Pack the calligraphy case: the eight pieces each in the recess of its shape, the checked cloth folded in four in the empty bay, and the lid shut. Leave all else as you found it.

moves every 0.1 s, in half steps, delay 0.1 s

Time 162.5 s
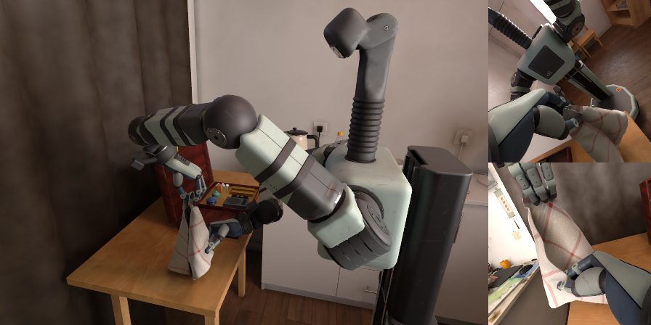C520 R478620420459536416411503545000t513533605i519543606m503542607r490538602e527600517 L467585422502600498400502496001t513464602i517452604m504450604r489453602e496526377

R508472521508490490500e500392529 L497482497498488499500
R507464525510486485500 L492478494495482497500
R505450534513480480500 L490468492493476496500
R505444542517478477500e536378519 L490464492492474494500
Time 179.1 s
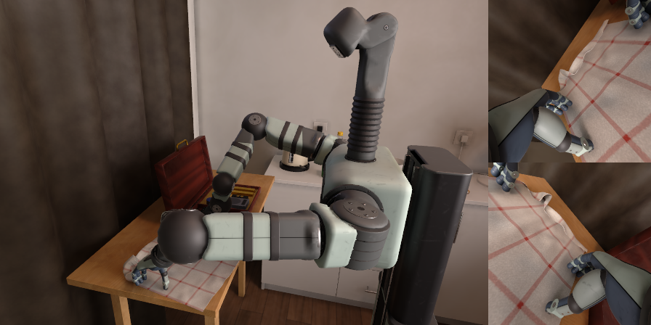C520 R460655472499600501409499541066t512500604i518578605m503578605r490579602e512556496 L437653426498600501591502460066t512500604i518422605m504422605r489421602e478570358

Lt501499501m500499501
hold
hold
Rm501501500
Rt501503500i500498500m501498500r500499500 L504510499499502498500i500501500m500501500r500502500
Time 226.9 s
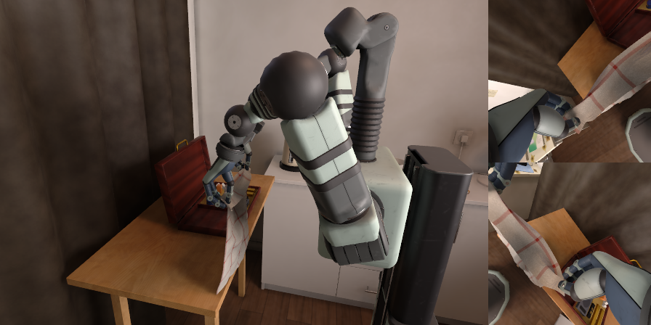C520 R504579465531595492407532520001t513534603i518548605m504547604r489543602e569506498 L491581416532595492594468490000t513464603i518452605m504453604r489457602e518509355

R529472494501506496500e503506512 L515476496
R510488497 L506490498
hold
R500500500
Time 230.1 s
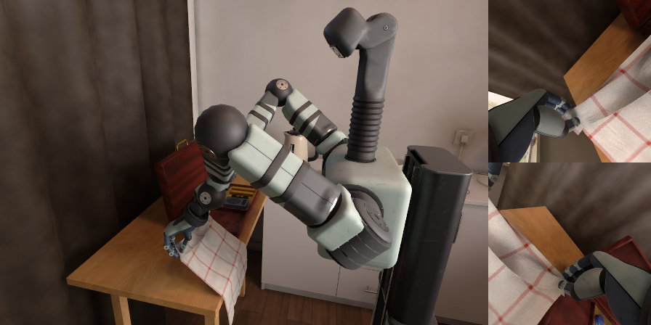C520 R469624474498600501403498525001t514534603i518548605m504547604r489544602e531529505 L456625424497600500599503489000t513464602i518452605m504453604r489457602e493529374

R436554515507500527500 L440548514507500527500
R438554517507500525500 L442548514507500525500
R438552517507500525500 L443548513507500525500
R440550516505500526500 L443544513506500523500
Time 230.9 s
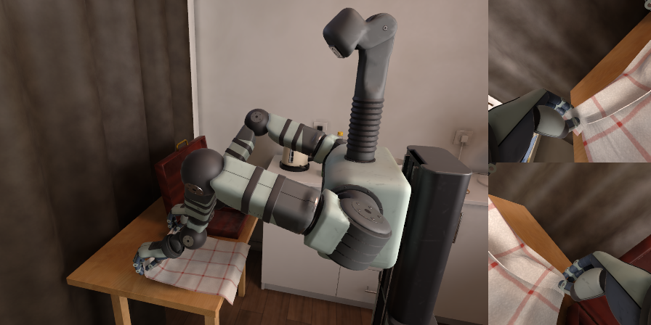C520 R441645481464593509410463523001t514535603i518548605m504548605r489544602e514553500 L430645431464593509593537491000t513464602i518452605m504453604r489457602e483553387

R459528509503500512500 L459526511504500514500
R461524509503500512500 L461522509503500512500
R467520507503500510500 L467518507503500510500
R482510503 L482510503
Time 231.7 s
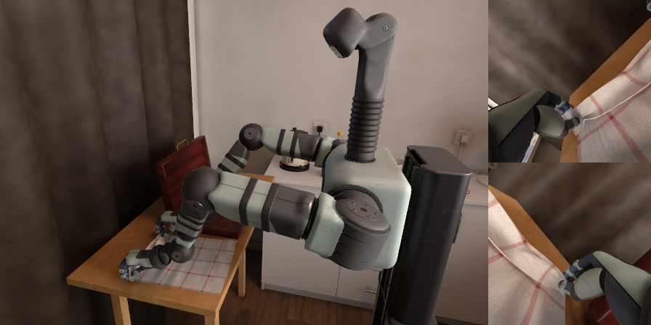C520 R430653484455588512414453522001t514535603i518548605m504548605r489544602e510564495 L419651434455588511588546492000t513464602i518452605m504453604r489457602e482564391

hold
hold
R501498498 L502498499
R499498498 L500498500
hold
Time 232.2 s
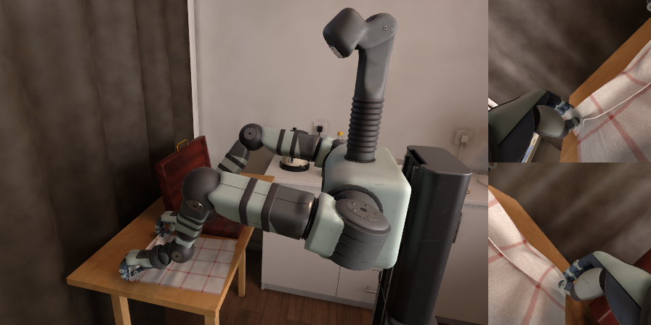C520 R430653484455588512414453522001t514535603i518548605m504548605r489544602e510565495 L418651434455588511588546492000t513464602i518452605m504453604r489457602e482564391

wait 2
Rt500505498i500496498r500501500 Lt501496499i499504499m500501500r500499500
Rt500499500i500500499m500502500r500505501 Lt500503500i499500499m500497500r500495500
Rt499492501i500505500m499506500r500510500 Lt500510502i500495501m500494501r500490500
Rt499489502i500506501m499507501r500510500 Lt500512502i500493501m500493501r500490500
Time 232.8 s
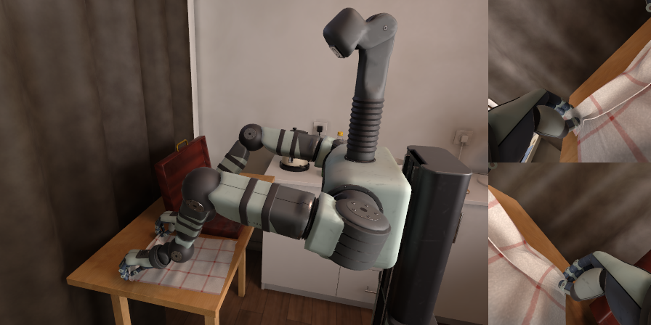C520 R429653484455588512414453522001t514535603i518548605m504548605r489545602e510565495 L418651434455588511588546492000t513464603i517452605m504453605r489456602e482564391

Rt499489502i500506501 Lt500511502r500492500
Rt500494501 Lt500505501i500497500
Rt500498500 Lt500504501
Rr500501500
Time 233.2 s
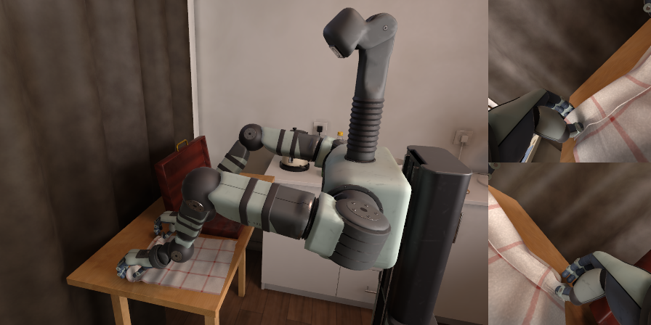C520 R429653484455588512414453522018t512524605i518554605m503555606r489554602e510565495 L418651434455588511588546492015t513474604i518446606m504446606r489445602e482564391

hold
Lt499504500
hold
Lt499505500
hold
R502492499499500498500t500498500i500502500m500502500r500502500 L504494499499502498500t500507501i500498500m500497500r500498500
R502476499498500492500 L502478499498504492500
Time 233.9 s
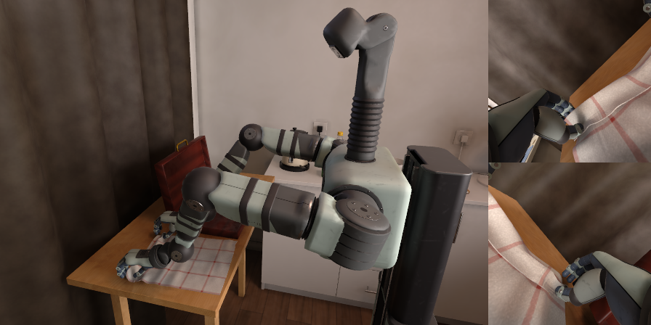C520 R429653484455588512414453522018t513524604i518555605m503555606r489555602e510565495 L418651434455588511588546492017t512475604i518446605m504446606r489445602e482564391

R508458498496500485500t500498500r500502500 L503460497496504485500t500507501i500497500r500498500
R521446494494500477500t500495500i500504500m500505500r500505500 L517446495494504477500t500505500i500495500m500495500r500495500
R539444490492500471500t500492500i500507500m500508500r500508500 L535442491492506471500t500505500i500492500m500492500r500492500
R558450486491500467500t500489500i500510500m500510500r500510500 L550446486491508467500t500507500i500490500m500490500r500490500
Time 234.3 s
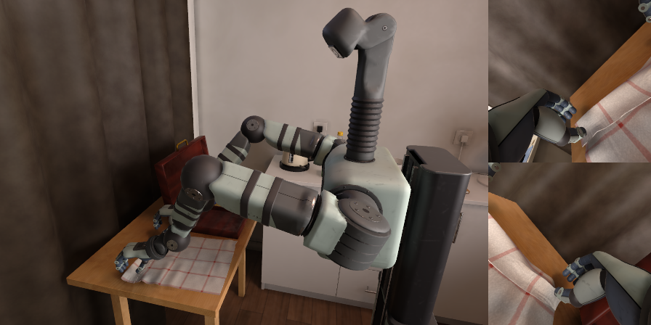C520 R431645483465593509410464523023t512522604i518557605m503557606r489558602e512557497 L420644433465593510593536488027t512483605i518442605m504442606r489442602e483555388

R571456481491500465500t500488500i500512500m500511500r500511500 L562454483491508467500t500509500i500489500m500489500r500489500e515442463
R575458480491500465500t500488500i500512500m501511500r500511500 L566460482489508468500t500511500i500488500m500489500r500489500e515450465
R573460480491500467500t500488500i500512500m501512500r500512500 L564462483489508468500t500512500i500488500m500488500r500488500
R571462481491500467500t500491500 L562462483491508467500
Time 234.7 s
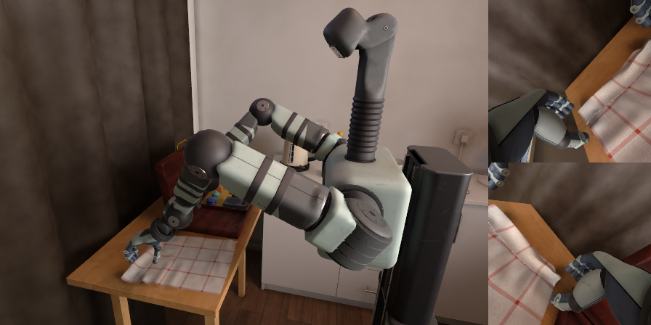C520 R446636479489599502404489525049t512509604i518570606m503570606r489571602e519543500 L433634430489599504597511481049t512491605i518430605m504430606r489429602e487540380

R566466482494500469500 L557466487492508471500
R550472486496500476500 L544472488492506479500
R533482491496500485500 L529482492496504485500
R515492496 L514492496
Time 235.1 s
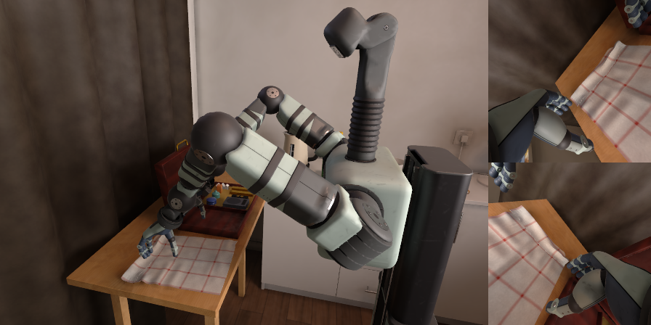C520 R460628476511599497404511525065t512500604i518578605m504578606r489579602e524534501 L445627427510599498596490475066t512500605i518422605m504422606r489421602e491532375

L504498499499500498500
hold
hold
R493516504501498504500t500503500i500498500m500498500r500498500 L499516504502496506500i500502500m500502500r500502500
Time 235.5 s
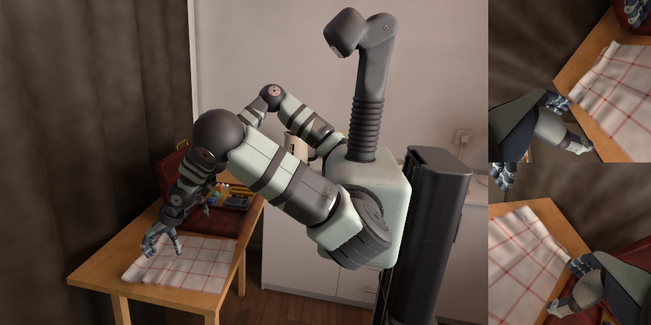C520 R462628475514599496404514525066t512500604i518578605m504578606r489579602e525533502 L447627426514599497596486475066t512500605i518422605m504421606r489421602e491531375

R484538510502494508500i500499500m500500499r500497500e483536513 L494536508501494510500t501497500i500503500m500503500r500503500
R474560517504490514500t501508500i500496500m500498499 L487558514502492514500
R467570523502490516500t500501500i500499500 L486568518503490518500
R472566520502492514500t500504500i500498500m500498500 L490564515504490515500t500498500i500502500
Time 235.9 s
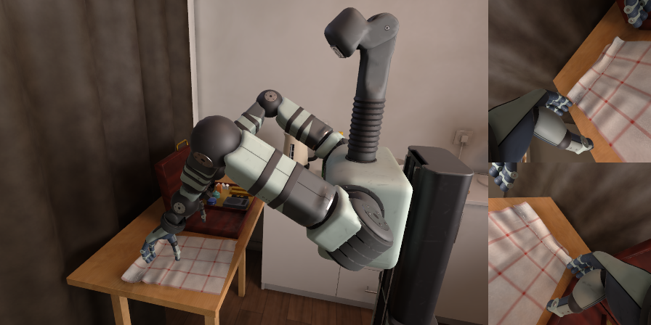C520 R458635477508600498403509521061t513503604i518577605m504577605r489576602e522540504 L445634428507600498597493479062t513498605i518424605m504424606r489423602e489536379

R485556512503494510500t500498500i500501500 L494554508503492512500t500501500i500500499
R495546503502496506500 L499546502t500501500i500501500
R498540501 L502542499t500496500i500503500m500502499
R500538500 L501538498t500499500i500499501m500500499
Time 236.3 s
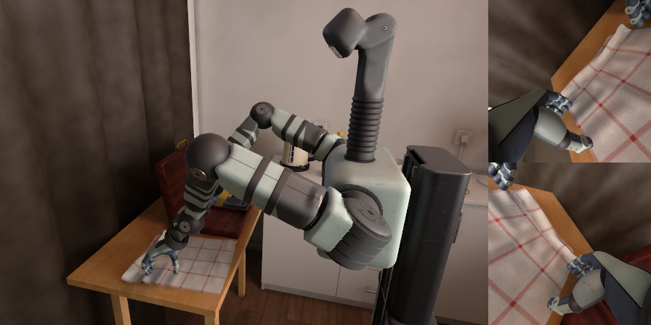C520 R454648481501600499401501516059t513504605i518576605m504576605r489576602e518549505 L443647431499600500599501484060t513498605i518425605m504424606r489424602e486546386

R499532498 L500532500i500499500
R501518498 L502518499m500499500
hold
hold
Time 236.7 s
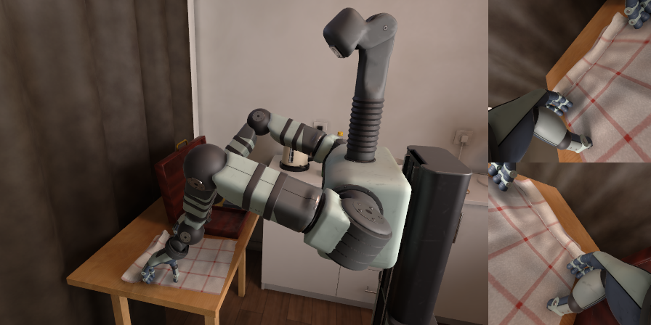C520 R453655481501600499401501516060t513503605i518576605m504575605r489576602e516554505 L442653431499600500599501484059t512497605i518425605m504425605r489424602e484551388

L501504498500500500500t500501499m500500501
R502502499m499500501
R502504499501500502500i500499500
L503506497
R504506501
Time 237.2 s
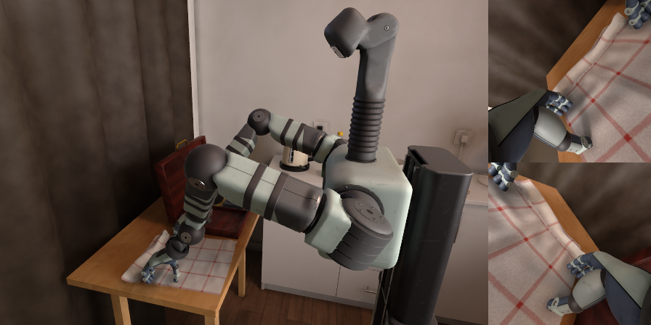C520 R453655480500600500401500516060t512503604i518576605m503575605r489576602e516554505 L442653431498600500599502484060t513497604i518425605m504425605r489424602e484551388

R502506501502500499500 Lm499499501
hold
Lt500500501
hold
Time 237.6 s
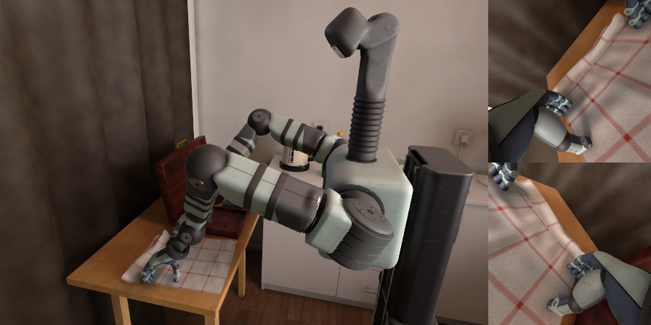C520 R453655480499600500401499516060t513503604i518575605m503575605r489576602e516554504 L443653431497600501599503484060t512497604i518425605m503425605r489424602e484551388

hold
Rt500502500i500499500m500498500r500498500 Lt500498500i500502500m500501500r500501500
R502506501500502500500t500503500m500499500r500495500 Lt500497500i500503500r500505500
Rt500508500i500497500m500498500r500494500 L501506498499500496500t501493500i500505500m500502500r500507500
Rt501513500i500494500m500496500 Lt501488500i500507500m500504500
Rt501514500i500494500r500497500 Lt501488500i500506500m500505500r500504500
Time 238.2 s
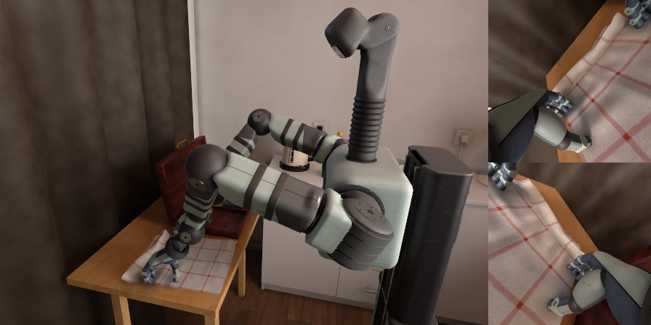C520 R453655481499600500401499517058t512504604i518574605m503575605r489571602e516554504 L442653431499600500599501484055t513494605i518428605m503425605r489429602e484551388

R502506499501500502500t501513500i500494500m500495500r500497500 Lt501489499i500506500m500506500r500504500
Rt501512499i500494500m500494500r500496500 Lt500490499i500506500m500507500r500505500
Rt501511499i500494500m500494500r500495500 L501508498t500491499i500506500m500507500r500506500
R502506501t501511498i500494499m500494499r500494500 Lt500492499i500507499m500507500r500506500
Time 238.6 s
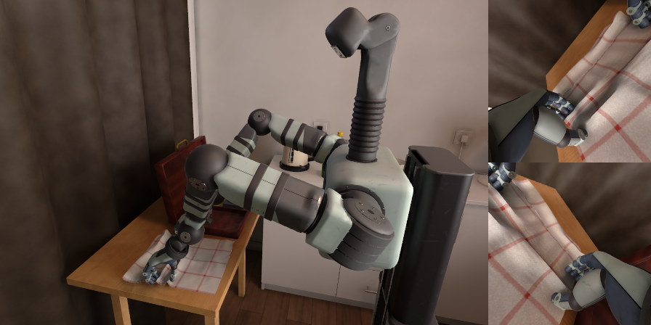C520 R453655480499600500401499517040t512514604i518566605m503569605r489567602e516554504 L442653431499600500599501484037t513483604i517435605m503431605r489434602e484551388

R502504501t501509499i500494499m500494499r500494500 Lt500493499i500507499m500506500r500506500
R502504499500500500500t501508499i500495499m500494499r500494500 L505506497t500493499i500507499m500506500r500505500
R502504499i500496500r500495500 Li500505500m500505500r500505500
Rt500505500i500496500m500496500r500496500 Lt501495499i500505500m500505500r500504500
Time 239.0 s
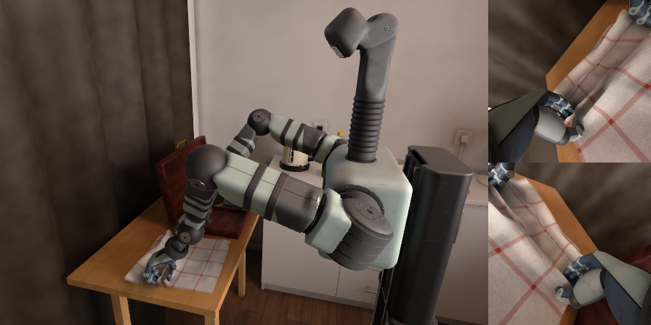C520 R453655481499600500401499517024t513524603i518560605m503562604r489560602e516554504 L442653431499600500599501484023t513476603i517442604m503438604r489441602e484551388

Rt500505499i500496499m500496500r500496500 L505506497r500504500
R504506499t500502500i500497500 Lt500500501i500502500r500504500
Rt500500501r500496500 Lt500502501
Rt500497501i500500501m500499501 L505508497t499503501m500501501r500503500
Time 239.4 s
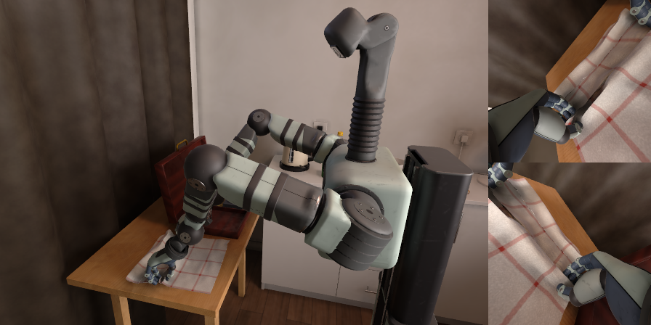C520 R453655481498600500401498517017t513528602i518556604m503558604r489556602e516554505 L442653431498600500599502484017t513473603i517445604m503442604r489446602e484551388

Lt499503501
Rt499496501r500498500 Lt499504501i500500501
R504508499t499496501i500501500r500501500 Li500499501r500499500
Ri500500501r500503500 Lr500496500
Rt500498501r500501500 L505508497t500501501m500499501r500498500
Rt500502500i500498500m500499500r500498500 Lt500496499i500502499m500501500r500501500
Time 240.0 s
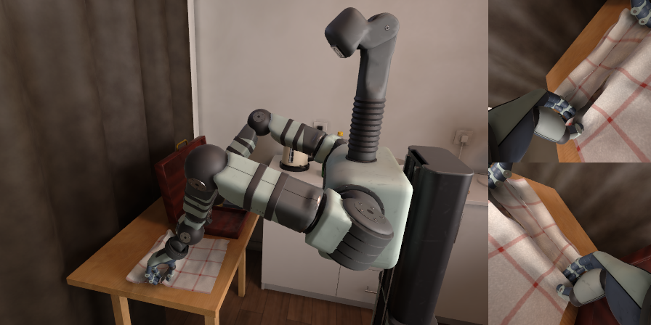C520 R453655481498600500401498517017t513527603i518556605m503557605r489555602e516554504 L442653431498600501599502484018t513475604i517445605m503443605r489446602e484551388

Rt500507499i500495499m500497500r500496500 Lt501492498i500504499m500502500r500503500
R504506501t500508498i500494498m500497499 Lt501491498i500505499
L503506497m500502500
R504506499t501505499i500496499m500498500r500498500 Lr500501500
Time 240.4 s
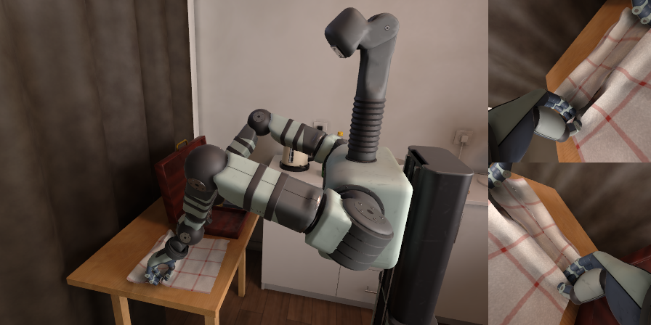C520 R453655481498600500401498517009t513532602i518552604m503555604r489552602e516554504 L442653431498600500599502484008t514468602i517449604m503445604r489448602e484551388

Lt500497499i500503499m500502500r500502500
R506506498
Rt500504499i500497500m500498500r500499500 L505506497t500497499
Rr500498500 Li500502500
Ri500497499 L505508497r500501500
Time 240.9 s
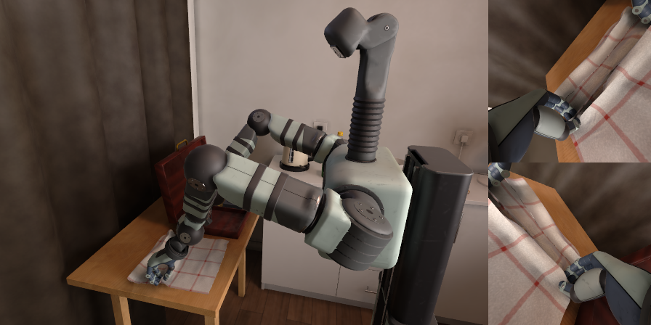C520 R453655481498600500401498517005t514534602i518550604m503553604r489550602e516554504 L442653431499600500599501484004t514466602i517450603m503447603r489450602e484551388

Rt500504499i500497499m500498500
Ri500497499r500499500 Li500502500m500501501
hold
Rr500499500 Lr500501500
Lt500497499
Ri500497500 L506508498t500496499i500503499
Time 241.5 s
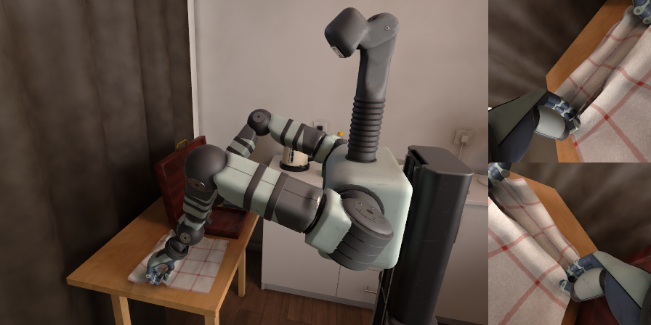C520 R453655481498600500401498517002t514536602i518549604m503551604r489548602e516554504 L442653431498600501599502484003t514466602i517451604m503448604r489451602e484551388

R504504499m500499500 L506506498
R504502499 L505504497
R504502499t500504499i500497499m500498500r500499500 L505502497m500501500
R504500499 Lr500501500
Ri499497499
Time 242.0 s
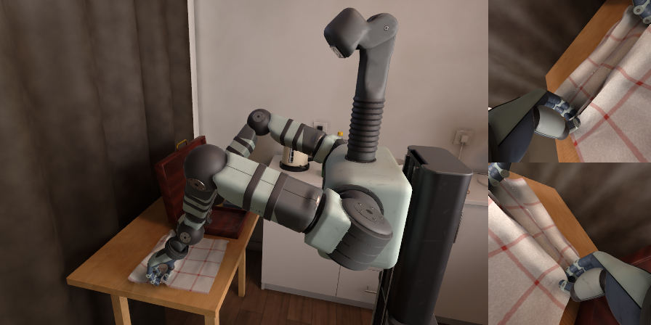C520 R453655481498600500401498517001t514536602i518548604m503550604r489547602e516554504 L442653431499600500599501484003t514465602i518451604m503449604r489452602e484551388

Ri499496499r500499500
hold
Rt500504499
R502498499m500499500 L503498497
R504486499t500505498 L504486499
R503472497i500495499m500498500r500499500 L502472499
R501464498 L502464501
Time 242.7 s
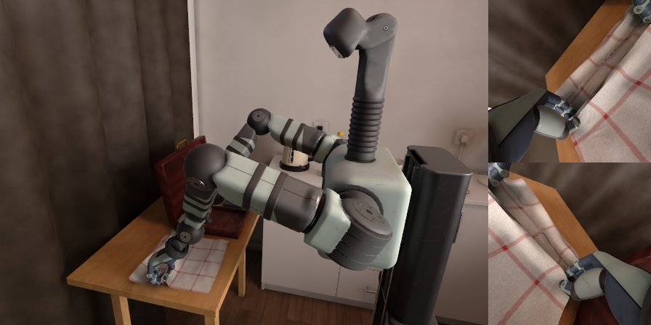C520 R453654481499600500401499517000t513536603i517548605m503549604r489546602e516553504 L443652431499600500599501484002t514465602i518451604m503449604r489452602e485550388

R501466498 L502466501
R501478498t501506498r500499500 L502480501
Ri500495498 L502492499
hold
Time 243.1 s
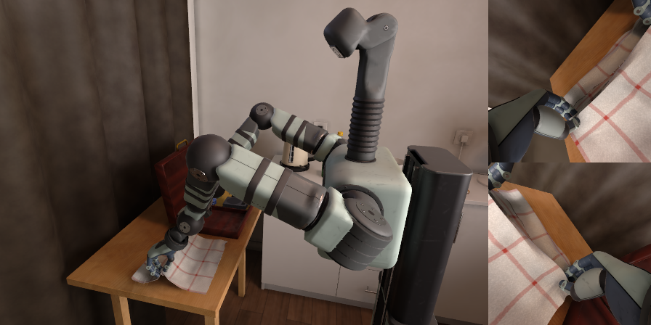C520 R453648480499600500401499517000t513536603i517548605m503548605r489545602e518549505 L443646431499600500599501484002t514465602i518451604m503449604r489452602e486545387

Rm500498499
hold
Rt500506498
R506486498499500498500 L506486498499500498500
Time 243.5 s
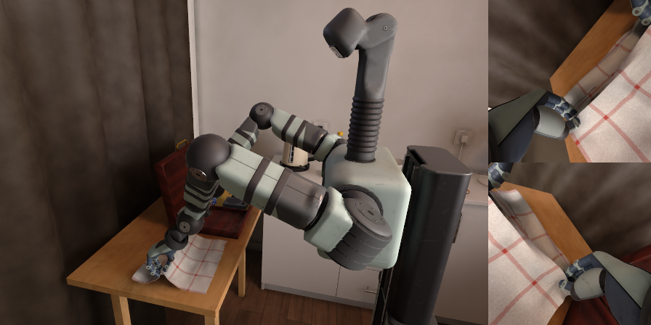C520 R453648480499600500401499517000t514536603i518548605m503548604r489545602e518549505 L443646431499600500599500484002t514465602i518451604m503449604r489452602e486545387

R512466497498502494500 L510464497498502494500
R519448493498504492500 L515448494497504490500
R527442491497504490500 L523442492497504488500
R538442486498504486500 L534442489496504486500
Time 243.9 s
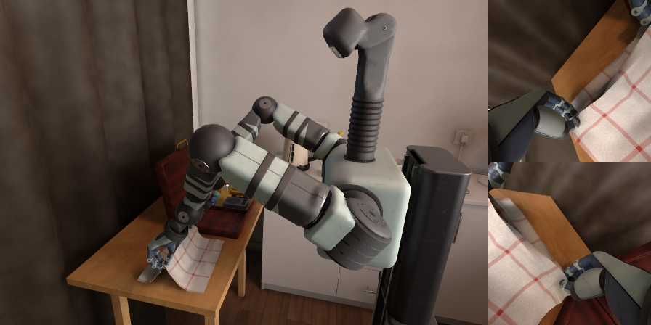C520 R456640479503600499402504518000t513536603i518548605m503548604r489544602e520544505 L445638431505600498598495482002t514465602i518451604m503449604r489452602e488540384

R551444480498504484500 L543444484498504486500
R560448477498504484500 L551448480498504486500
R566450476496504486500 L556452479496506486500
R570456475496506486500 L558456478496506485500
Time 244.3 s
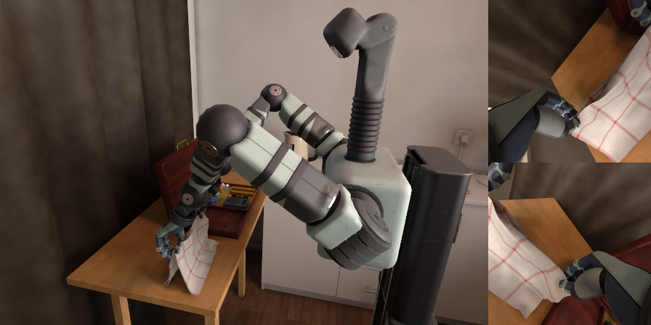C520 R467628475514599496403515521000t513536603i518548605m503548604r489544602e527533504 L455627427515599496597485479002t514465602i518451604m503449604r489452602e493530378

R574460474498506484500e527470501 L563460479498504484500
R574466474497504482500e528474503 L565466478498504484500
R574472476495502481500 L567472478495502483500
R575480478494500479500 L571478479495502481500
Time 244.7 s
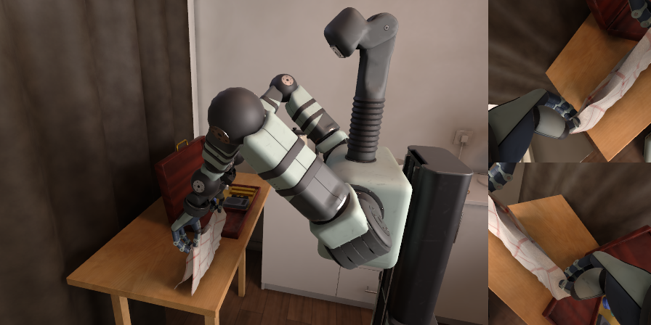C520 R483620470526596493407526524000t513536603i518548605m503548604r489544602e534526504 L469619422526596493593473476002t514465602i518451604m503449604r489452602e499522370

R577486479494500479500 L575484480494500479500e510488477
R577492479494500479500 L575490480494500479500
R577494479494500479500 L575494480494500479500
R568496482497500480500 L568496482495500481500
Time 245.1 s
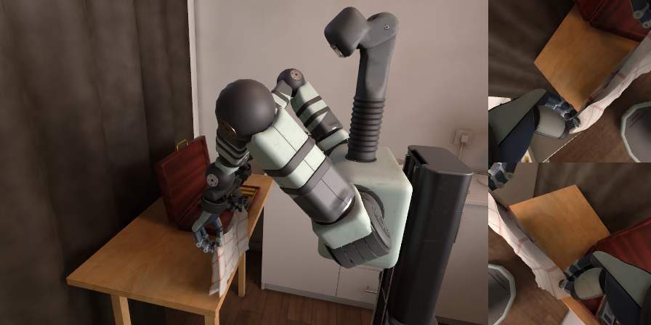C520 R500617465540591489412542522000t513536603i518548605m503548604r489544602e540522505 L485616418540591489588458478002t514465602i518451604m503449604r489452602e502519365

R552498486498500486500 L554496485496500485500
R530498490498500492500 L533498491497500490500
R514498496
R504500499499500498500
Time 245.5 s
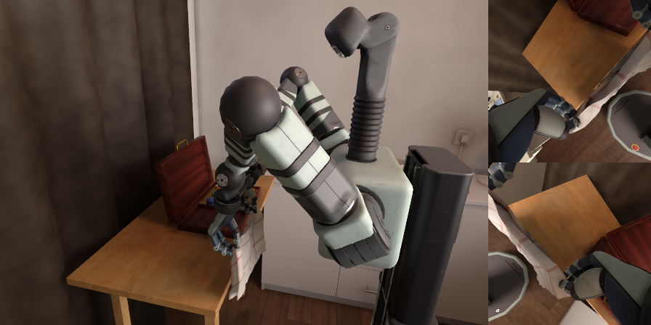C520 R510616462548587488416550522000t513536603i518548605m503548604r489544602e542520506 L495615415549586487584449479002t514465602i518451604m503449604r489452602e504517363

hold
L502498499
R500510500 L502510499
R500534500501500502500 L502534499501500502500
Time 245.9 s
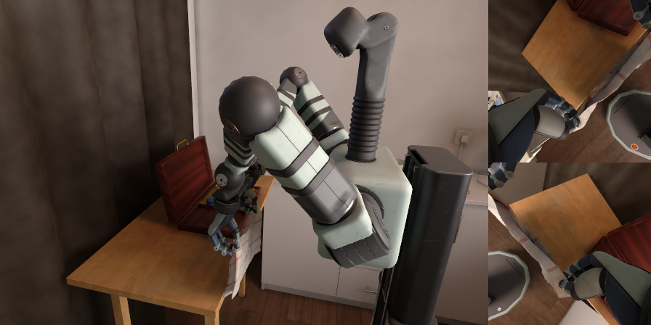C520 R510617463549586488416550522000t513536603i518548605m503548604r489544602e542520506 L495615415549586487584449479002t514465602i518451604m503449604r489452602e504517363

R496560501 L498560501501500502500
R494582502501500502500e441550497 L496582501501500502500
R492592502501500504500 L494592502501500504500
R490594503 L494594502502500506500
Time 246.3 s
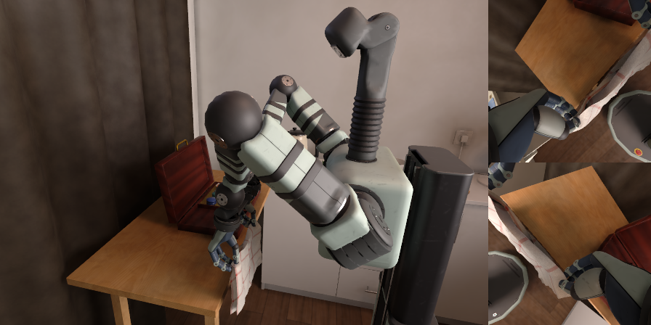C520 R509631463548587488416549522000t513536603i518548605m503548604r489544602e534527505 L494630415548587487584450479002t514465602i518451604m503449604r489452602e497523368

R488580503503500510500 L490580503503500510500e457562534
R483552505506500523500 L482552503506500521500e474542526
R474526505507500533500 L474526505508500531500e491518527
R469512506507500535500 L471512508509500535500
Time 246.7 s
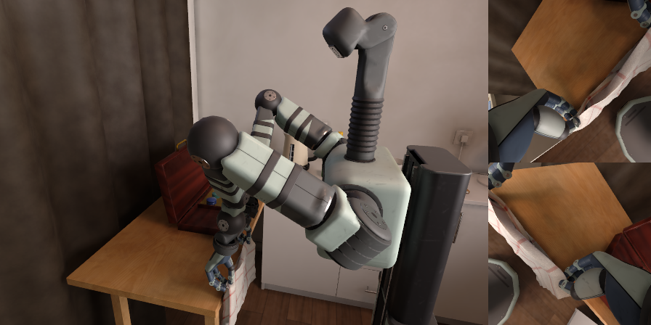C520 R505646464538592491411539523000t513536603i518548605m503548604r489544602e523538502 L490645416538592490589461477002t514465602i518451604m503449604r489452602e489535376

R467506509509500535500 L467508509510500537500
R465506509509500535500 L463508508509500535500
R459506509509500533500 L459508509509500533500
R447506512508500529500 L449506512508500529500
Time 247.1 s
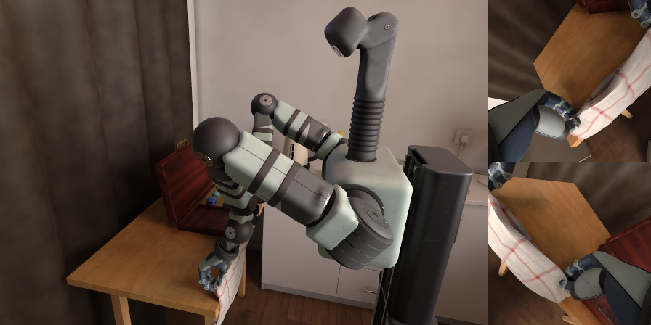C520 R496649466513599497404513525000t513536603i518548605m503548604r489544602e519540497 L481647419513599497596487475002t514465602i518451604m503449604r489452602e489537383

R440504514507500525500e488526501 L440506516507500525500
R438504517507500525500 L438506517506500523500
R438504517507500525500 L438506515507500525500
R438504515507500525500 L438504515507500525500
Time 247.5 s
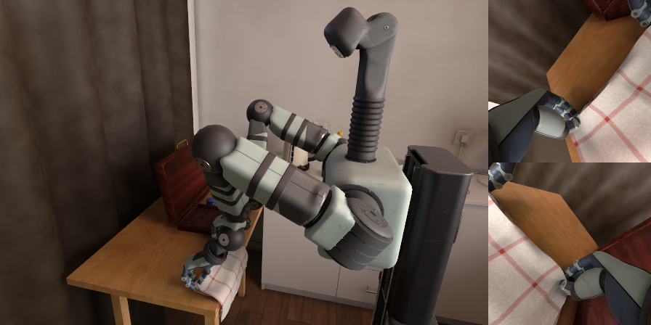C520 R482650470493600502403493525000t513536603i518548605m503548604r489544602e515545496 L467649422493600502597507475002t514465602i518451604m503449604r489452602e488541387

R438504515504500524500 L438504515504500524500
R438504515504500524500 L438506515506500523500
R438504517507500525500 L438506517507500525500
R438504515507500525500 L438506515507498525500
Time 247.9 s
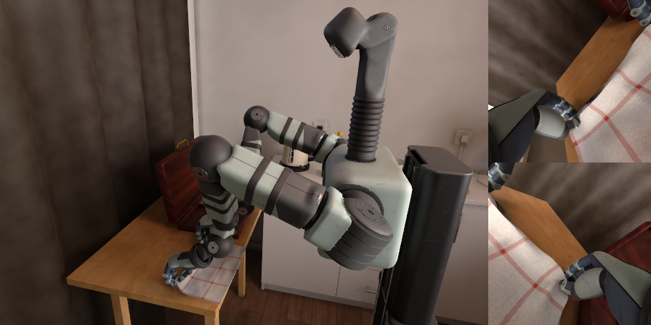C520 R467651474475597506406475524000t513536603i518548605m503548604r489544602e513550495 L453650426476597506594525475002t514465602i518451604m503449604r489452602e486547390

R442504514506500523500 L442506514506500523500t500497499
R451504511505500519500 L451504511505500519500
R467500507504500514500 L465502509504500514500
R486498504
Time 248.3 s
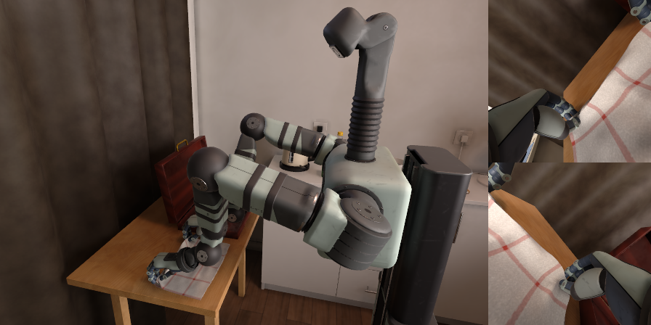C520 R454653477461591510412459523000t513536603i518548605m503548604r489544602e511555493 L440651429461592510589540477002t514464602i518451604m503449604r489452602e485554393

L500498500501500502500
hold
hold
Rt500505498m500499500
